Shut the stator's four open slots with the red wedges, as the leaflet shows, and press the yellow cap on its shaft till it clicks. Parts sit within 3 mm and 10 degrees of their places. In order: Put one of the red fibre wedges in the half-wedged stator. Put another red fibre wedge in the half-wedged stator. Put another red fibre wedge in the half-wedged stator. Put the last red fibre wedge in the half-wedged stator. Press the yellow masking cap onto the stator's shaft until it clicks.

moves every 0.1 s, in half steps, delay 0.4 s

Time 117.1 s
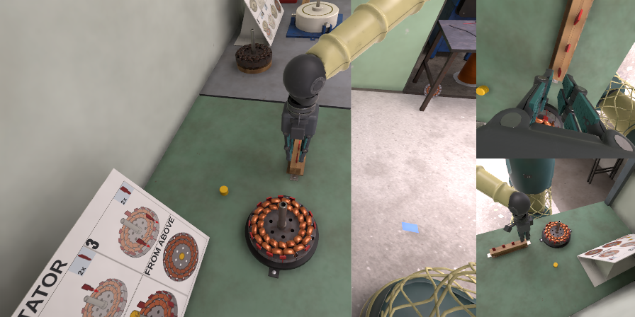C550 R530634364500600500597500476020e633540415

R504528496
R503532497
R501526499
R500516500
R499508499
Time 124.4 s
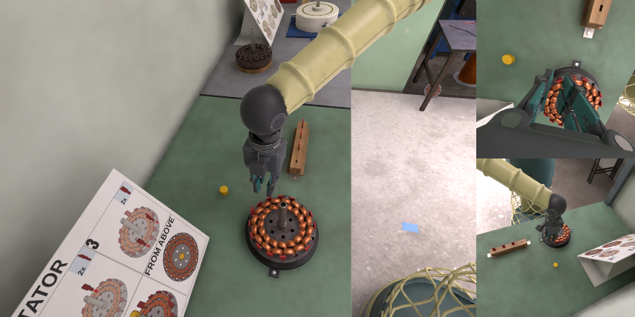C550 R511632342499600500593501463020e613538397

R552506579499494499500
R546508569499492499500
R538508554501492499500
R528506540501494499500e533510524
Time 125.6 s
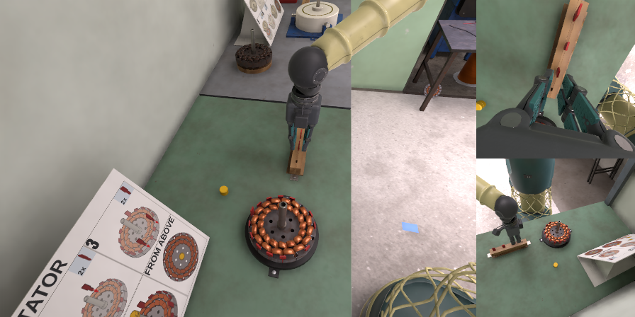C550 R534637376500600500597500475020e640541420

hold
R500506500
R500512500
R501518499
R501520499
R500516500
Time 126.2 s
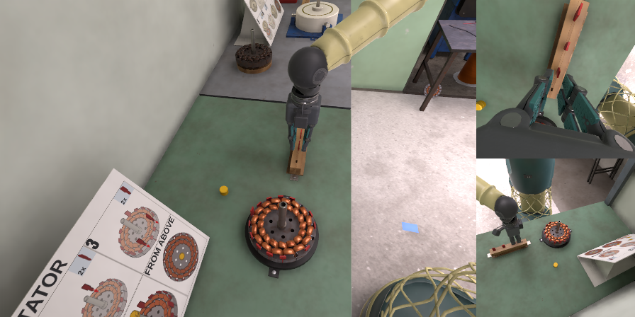C550 R534637376500600500597500474020e640541420

R500510500
R500504500
hold
R500500500500500500480
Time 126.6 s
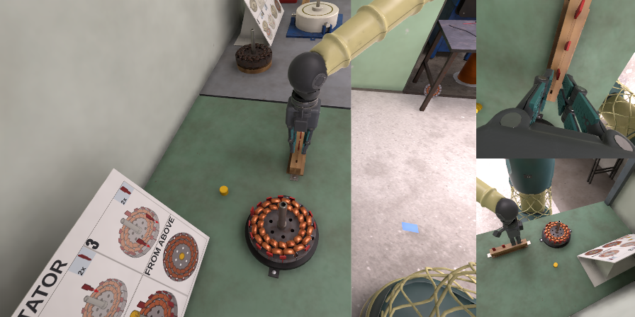C550 R534641376500600500597500474020e639542420

hold
hold
hold
hold
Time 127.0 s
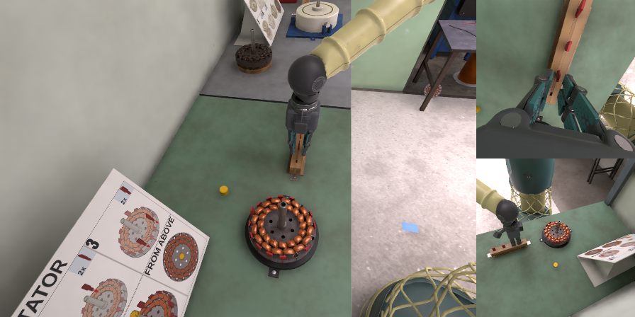C550 R534642376500600500597500474020e639543420

hold
R499486499
R499470499e507492499
R499444499e514484498
R501428499e519474494
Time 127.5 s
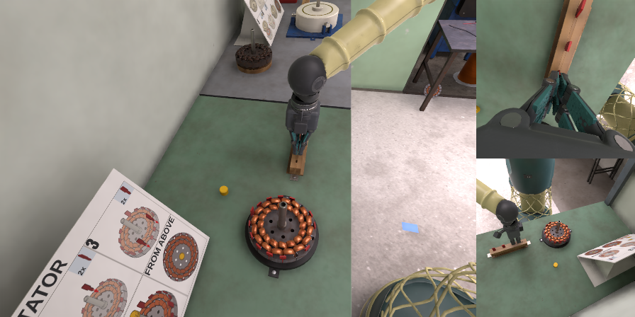C550 R534642376500600500597500474002e639543420

R502438493500504500500e513474491
R502462482500508500500
R502486458500516500500
R502496434501524499500
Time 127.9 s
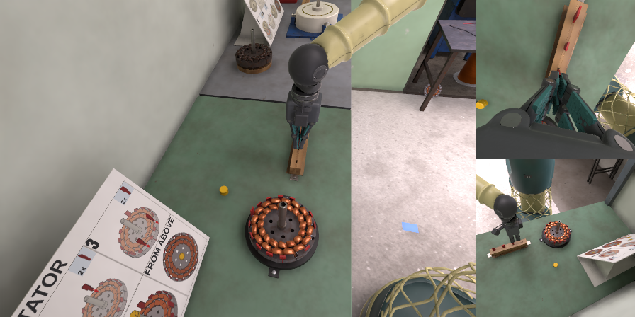C550 R534631376500600500597500474002e642539419

R505498412501528499500e470470460
R505498401500528500500e467470457
R504500397500528500500e463466450
R501500397499530499500e459468445
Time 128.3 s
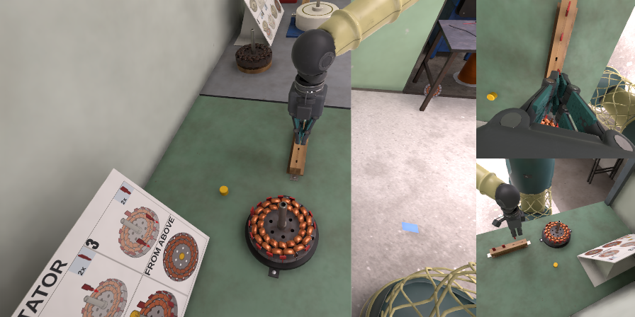C550 R535626367500600500593500463002e640533414

R498500397497530500500e459468443
R496500396499528501500e457468437
R493500396500528500500e455472433
R490500396500528500500e456474427
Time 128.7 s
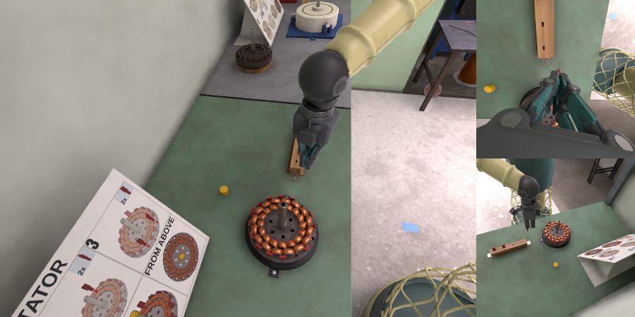C550 R535626345500600501583500444002e632526403

R483500397500530500500e453476424
R477498402499530501500e453482424
R468498411499528501500e455488423
R460500420499528501500e454494425
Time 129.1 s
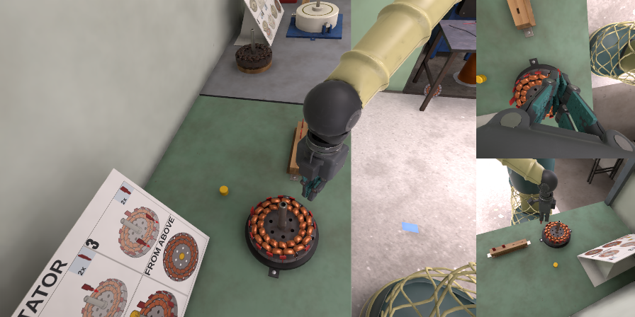C550 R534626322500600501568500427002e622519388

R455500441499528501500e459498437
R457500461500528500500e469502450
R467504478501522501500
R477508489500516503500
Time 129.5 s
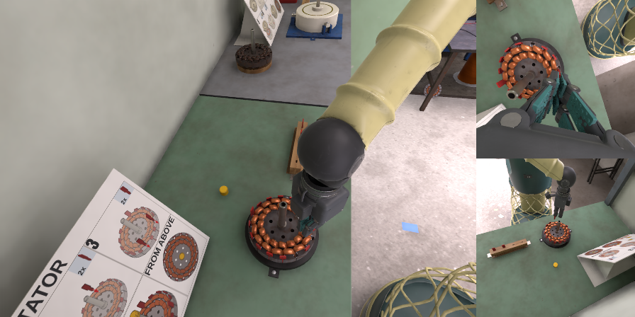C550 R527626302500600500550500414002e611516371

R486512496499510501500
R494516500500506500500
R499516501
R500510500
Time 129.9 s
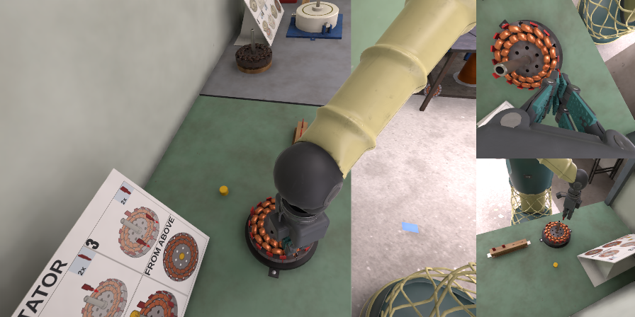C550 R519627296500600500535500406002e606517362

R500504500
R501502501
hold
hold
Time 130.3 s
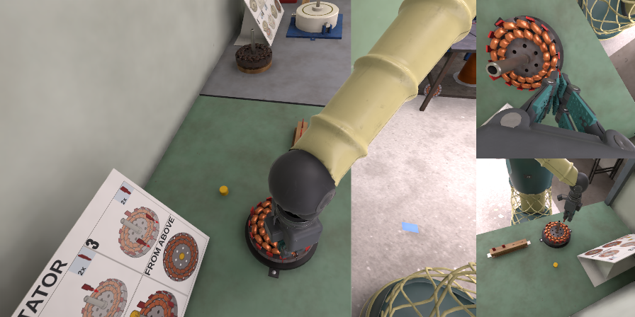C550 R519630296500600500532500405002e604517361

hold
R499506499
R499514499
R500518500500498500500
R500516500
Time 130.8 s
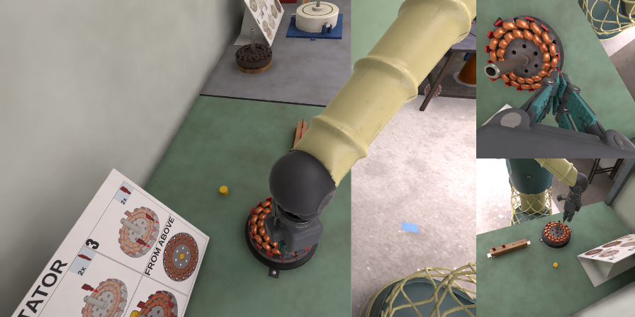C550 R519630296500600500532500405002e604517361

R501516499
R501516499
R500520500e491510505
R501524501
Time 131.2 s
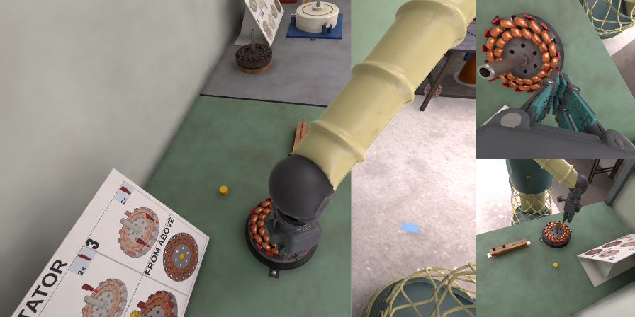C550 R519633296500600500533500406002e603519361

R501524501
R501518499
R501512499
R500506500
